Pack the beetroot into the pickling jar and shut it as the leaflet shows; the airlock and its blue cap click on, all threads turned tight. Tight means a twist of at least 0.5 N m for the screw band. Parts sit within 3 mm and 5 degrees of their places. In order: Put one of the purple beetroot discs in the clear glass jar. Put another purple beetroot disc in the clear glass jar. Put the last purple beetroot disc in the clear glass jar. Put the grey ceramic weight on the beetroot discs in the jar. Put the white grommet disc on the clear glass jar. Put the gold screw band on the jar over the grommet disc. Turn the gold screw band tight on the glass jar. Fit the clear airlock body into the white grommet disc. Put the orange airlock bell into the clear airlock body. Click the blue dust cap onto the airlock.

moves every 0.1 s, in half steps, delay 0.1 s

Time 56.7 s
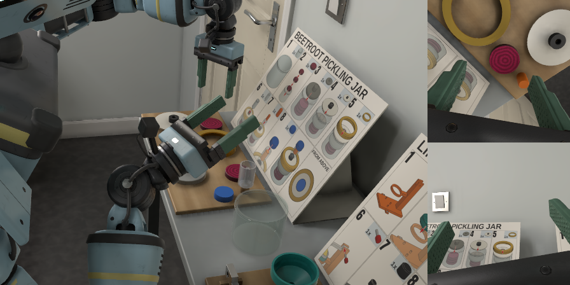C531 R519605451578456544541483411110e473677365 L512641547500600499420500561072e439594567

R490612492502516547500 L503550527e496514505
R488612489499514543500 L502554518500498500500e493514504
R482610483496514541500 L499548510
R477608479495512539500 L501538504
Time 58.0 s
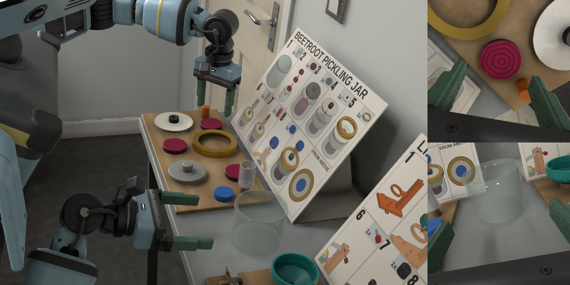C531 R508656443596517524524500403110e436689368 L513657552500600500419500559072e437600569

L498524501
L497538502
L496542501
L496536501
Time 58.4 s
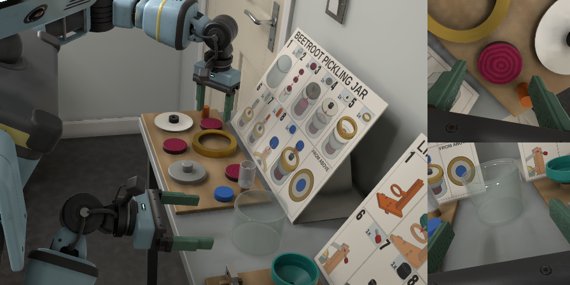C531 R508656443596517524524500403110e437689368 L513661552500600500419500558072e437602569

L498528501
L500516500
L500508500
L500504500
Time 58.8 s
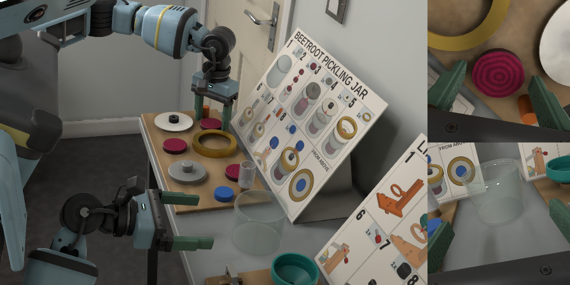C531 R508656443596517524524500403110e437689368 L512667552500600500419500558072e437605569

hold
hold
L500500500500500500480
hold
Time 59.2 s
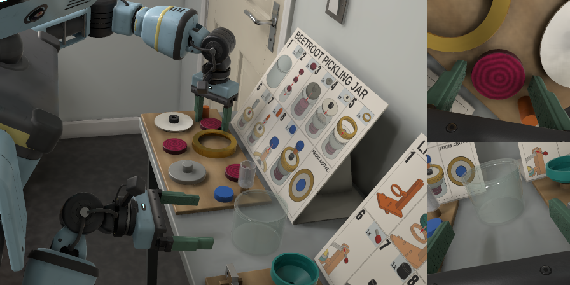C531 R508656443596517524524500403110e437689368 L512668552500600500419500559072e437605569

hold
hold
hold
hold
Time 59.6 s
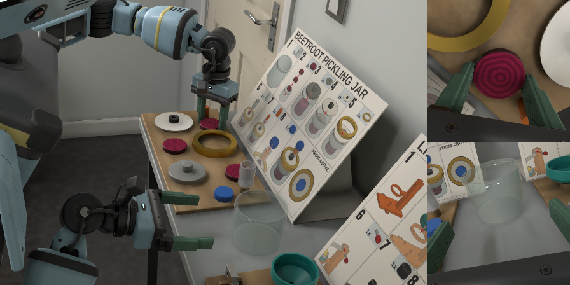C531 R508656443596517524524500403110e437689368 L512668552500600500419500558055e437605569

L500480500500502500497
L502458499
R500500500 L502432496
L502414489e502462496
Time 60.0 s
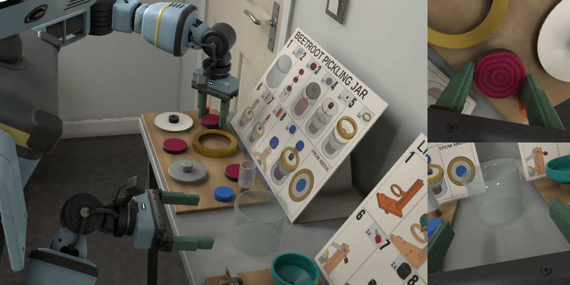C531 R508656443596517524524500403110e437689368 L512664552500600500419500559054e437603569

L507410467500504500500e512458490
L512420445500510500500
L518448421500518500500
L522472405500524500500
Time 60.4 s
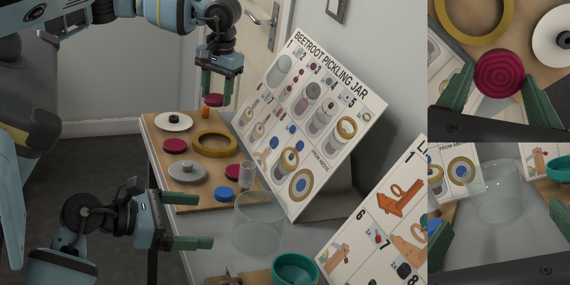C531 R508656443596517524524500403110e436689368 L513645545500600500422500562054e439596567

L522490398501526502500
L522496395500526500500e554490458
L523500397500524500500e552490455
L523500397500524500500e553490449
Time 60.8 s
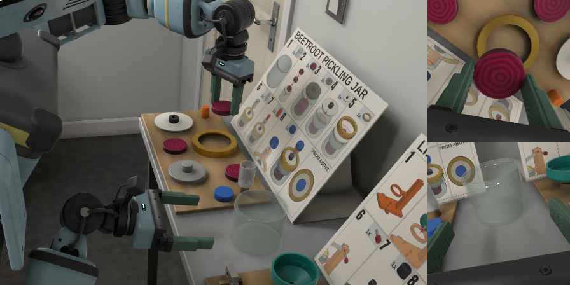C531 R508656443596517524524500403110e436689368 L518642524500600500435500576054e450593559

L522502395498524501500
L522498395497524499500
L522500395499524498500
L522500398500522500500
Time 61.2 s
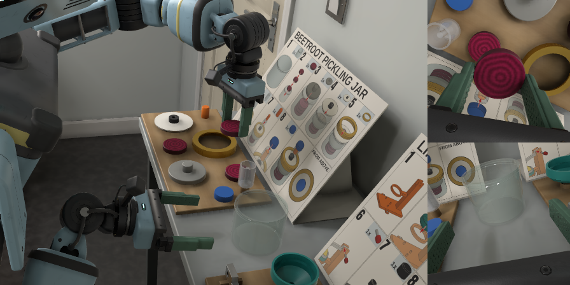C531 R508656443596517524524500403110e436689368 L523642501500600500450500586054e462592547

L522500398500524500500
L523500397500524500500
L523502397500524500500e538498416
L522504398499522498500e534498413
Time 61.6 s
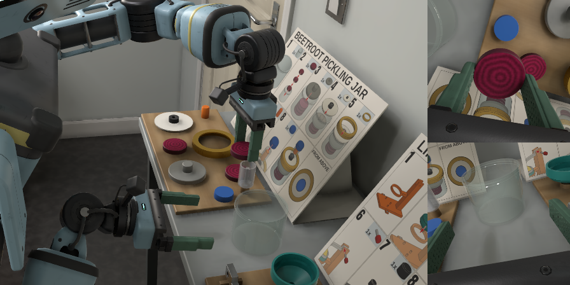C531 R508656443596517524524500403110e436689368 L528642478499600500466500594054e472592530

L521506400e529500412
L519508409499504498500
L515506431
L509506456
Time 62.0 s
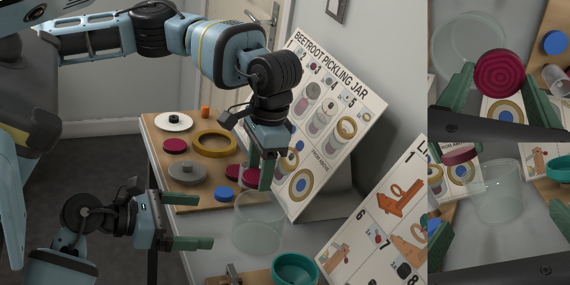C531 R508656443596517524524500403110e436689368 L532643456500600500476500597054e478592511

L505502478
hold
hold
L501500502
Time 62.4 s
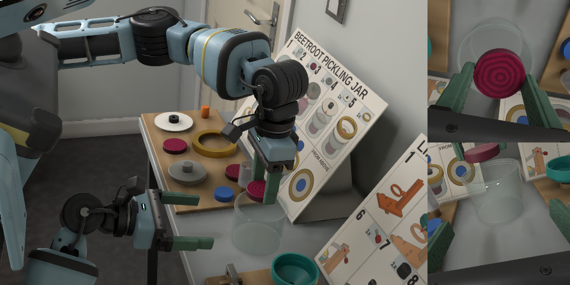C531 R508656443596517524524500403110e436689368 L534644450500600500476500597054e479593505

L500502500
L502514496
L504528495
L504540495
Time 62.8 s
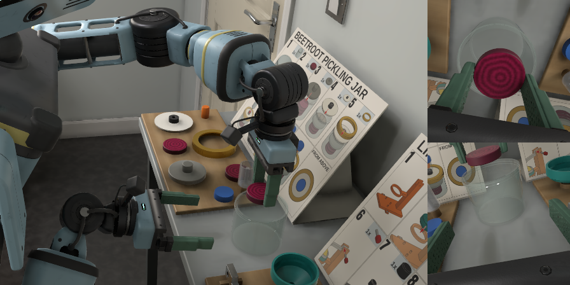C531 R508656443596517524524500403110e436689368 L534646449500600500476500597054e480594505

L501546497
L500550500
L500552500
L500552500
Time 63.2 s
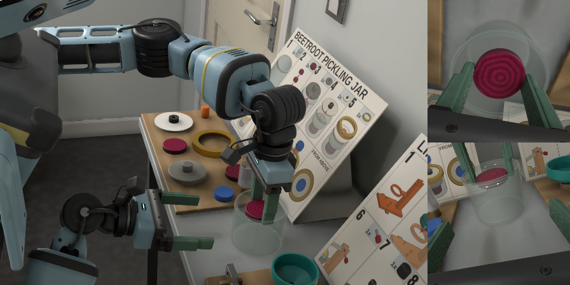C531 R508656443596517524524500403110e436689368 L534656449500600500476500597054e480599504

L500548500
L498540501
L500532500
L500522500
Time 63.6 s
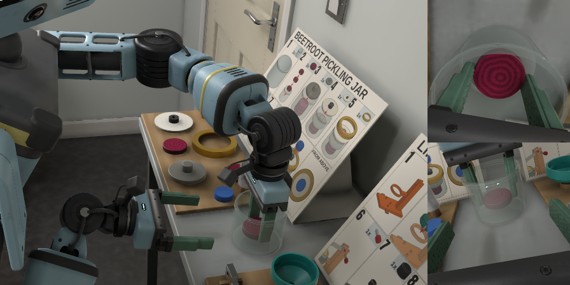C531 R508656443596517524524500403110e436689368 L534666449500600499476501597054e481604504

L500518500
hold
L500502500
hold
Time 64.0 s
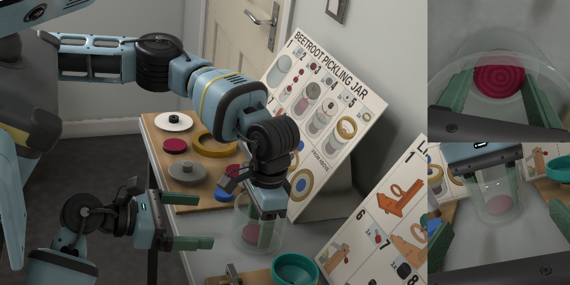C531 R508656443596517524524500403110e436689368 L534669449500600499476501597054e481607504

hold
L500500500503500501504
hold
L500498500500500500500
L500488500
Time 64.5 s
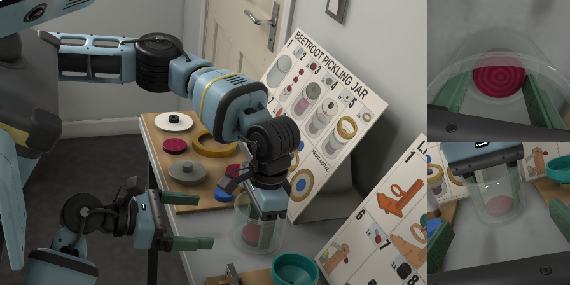C531 R508656443596517524524500403110e436689368 L534669449500600501476499597058e481606504

L500474500
L500456500
L500442500
L500432500
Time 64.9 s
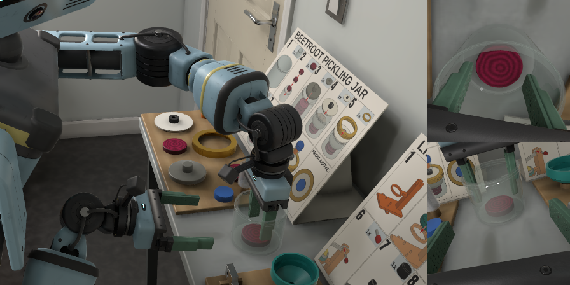C531 R508656443596517524524500403110e436689368 L534662449500600500476500597058e481604504

L498430501
L497426507
L490428518500500500514
L474450545
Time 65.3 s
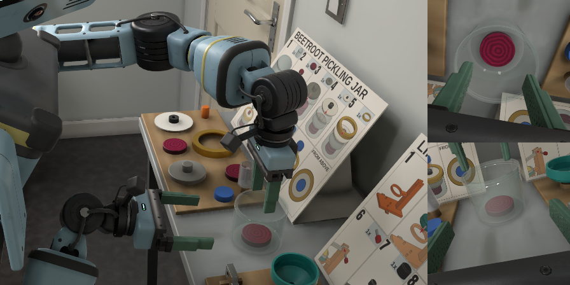C531 R508656443596517524524500403110e436689368 L534646450500600500476500597058e480595505

L459474572e477474586
L450490585e472486600
L447498587e466500601
L447502587e459500595
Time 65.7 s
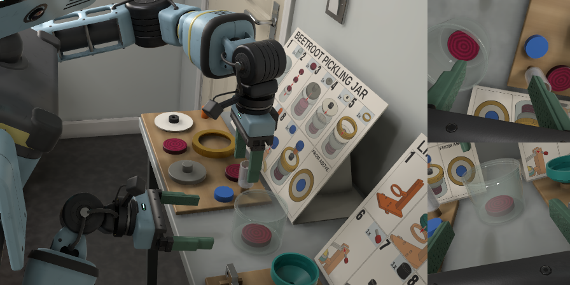C531 R508656443596517524524500403110e437689368 L525640466501600500476500597072e475590521

L448504589
L446504590
L446502590
L448504589499500503500
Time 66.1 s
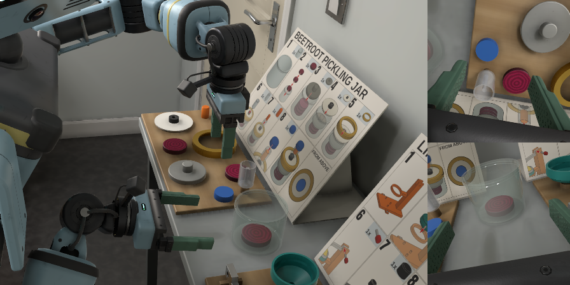C531 R508656443596517524524500403110e437689368 L513641485501600500476500597072e465591542

L448504589
L447506587e429504567
L448512586
L451526582
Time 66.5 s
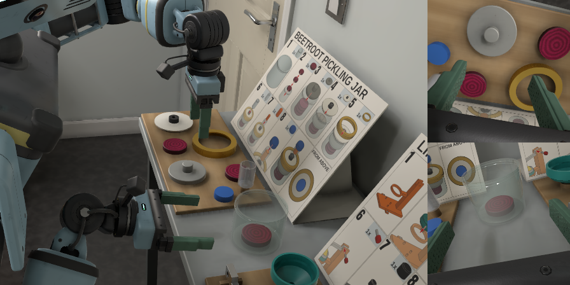C531 R508656443596517524524500403110e437689368 L502642504501600500476500597072e450592559

L455544577
L461558566
L469564551
L479554533
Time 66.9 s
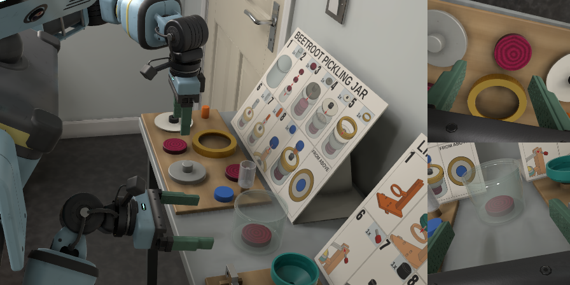C531 R508656443596517524524500403110e437689368 L492652520500600500476500597072e435598570

L489538519e480512510
Re503498498 L495518508e492500503
L499504503
hold
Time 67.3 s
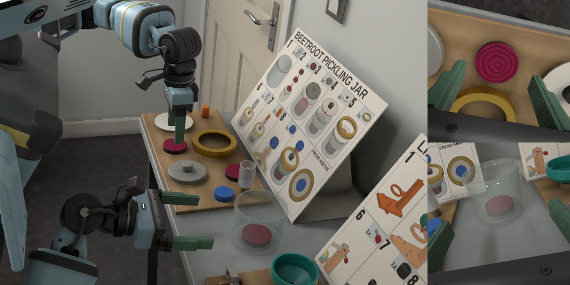C531 R508656443596517524524500403110e437690368 L490659524500600500476500597072e430602572

hold
L501516497
L502534496
L501540497
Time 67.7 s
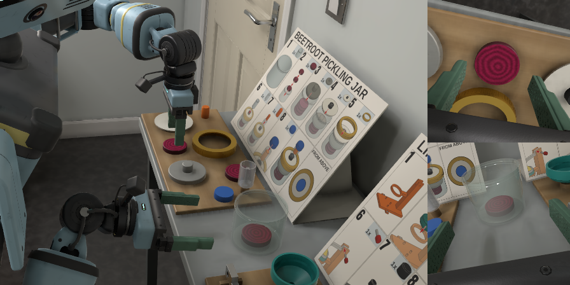C531 R508656443596517524524500403110e437689368 L490661524500600500476500597072e430602572

L500536500
L500524500
L500510500
L500502500
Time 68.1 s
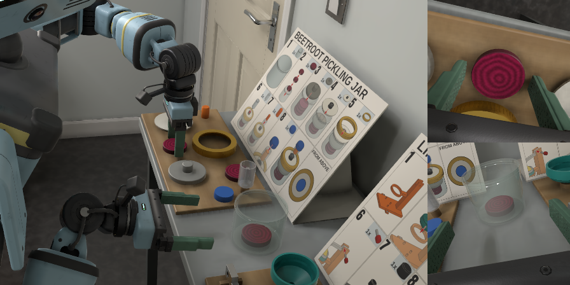C531 R508656443596517524524500403110e437689368 L491668524500600500476500597072e431605572

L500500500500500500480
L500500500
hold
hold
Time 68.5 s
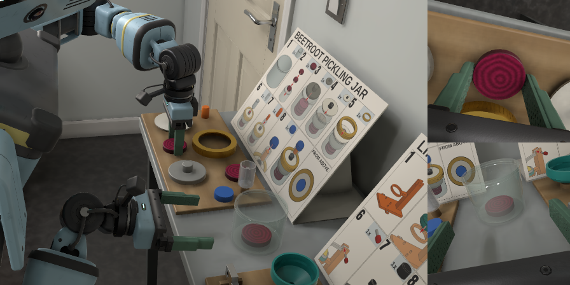C531 R508656443596517524524500403110e437689368 L491668524500600500476500597055e431605572

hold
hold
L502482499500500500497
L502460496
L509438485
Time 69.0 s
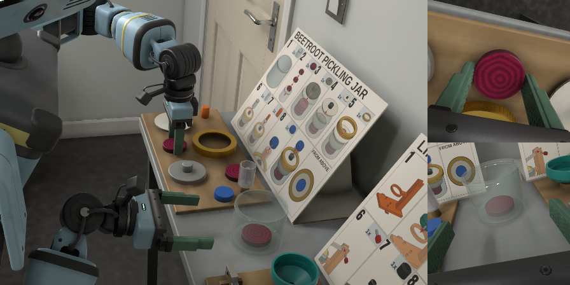C531 R508656443596517524524500403110e437689368 L491667523500600500476500597054e431605572

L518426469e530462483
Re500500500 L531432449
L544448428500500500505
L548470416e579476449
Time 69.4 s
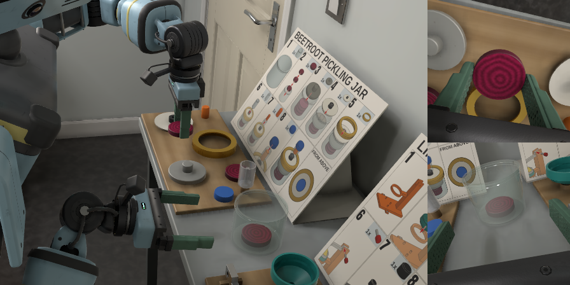C531 R508656443596517524524500403110e437688367 L495652517500600500476500597056e437598569

L552476411
L551486410
L552488411
L552488411
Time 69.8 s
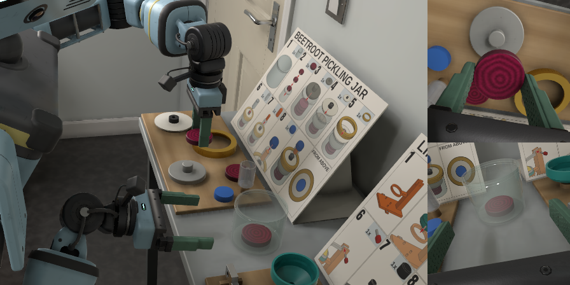C531 R508656443596517524524500403110e437689368 L505646498499600500476500597054e455594555

L554486410
L554488410
L552492411e550490412
L552494411e543490408
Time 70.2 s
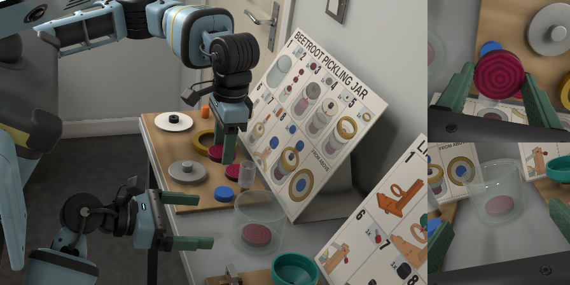C531 R508656443596517524524500403110e437689368 L517644478499600500476500597054e469593537

L554496410501500497500
L552500414
L547502422
L536502441
